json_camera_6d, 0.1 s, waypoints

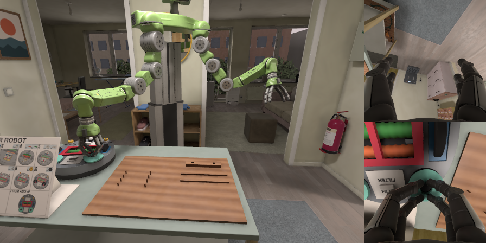R -431 148 855, 1 95 31, 99 -4 10, 4, tips 19 -9 146, 18 11 147, -18 11 147, -18 -10 147. L 624 -140 1170, 14 98 -12, 96 -10 27, 126, tips 18 74 147, 18 -74 147, -18 -74 147, -18 74 147. Base. Camera 506, -1 -95 -31
{"right": {"position": [-0.431, 0.148, 0.855], "rotation": [-0.108, -0.305, 0.946, 0.994, -0.038, 0.101], "gripper": 0.004, "thumb": [0.019, -0.009, 0.146], "index": [0.018, 0.011, 0.147], "middle": [-0.018, 0.011, 0.147], "ring": [-0.018, -0.010, 0.147]}, "left": {"position": [0.624, -0.140, 1.170], "rotation": [-0.256, 0.150, 0.955, 0.957, -0.102, 0.273], "gripper": 0.126, "thumb": [0.018, 0.074, 0.147], "index": [0.018, -0.074, 0.147], "middle": [-0.018, -0.074, 0.147], "ring": [-0.018, 0.074, 0.147]}, "base": [0.000, 0.000, 0.000]}

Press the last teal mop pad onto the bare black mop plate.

{"right": {"position": [-0.428, 0.163, 0.861], "rotation": [-0.108, -0.311, 0.944, 0.994, -0.046, 0.098], "gripper": 0.003, "thumb": [0.018, -0.010, 0.146], "index": [0.018, 0.009, 0.146], "middle": [-0.018, 0.011, 0.147], "ring": [-0.018, -0.008, 0.146]}, "left": {"position": [0.624, -0.140, 1.170], "rotation": [-0.258, 0.148, 0.955, 0.957, -0.100, 0.274], "gripper": 0.126, "thumb": [0.018, 0.074, 0.147], "index": [0.018, -0.074, 0.147], "middle": [-0.018, -0.074, 0.147], "ring": [-0.018, 0.074, 0.147]}, "base": [0.000, 0.001, 0.000]}
